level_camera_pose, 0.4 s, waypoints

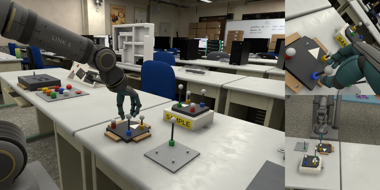R -43 238 593, -1 100 0, 70 1 72, 27, tips 13 19 104, 17 59 105, 4 59 105. Base. Camera 326, 1 28 96, 100 -2 0
R489559398499600500570501572027t500500500i500500500m500500500 B500500500

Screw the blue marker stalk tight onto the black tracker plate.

R490560398500600500479500598027i500501500m500501500
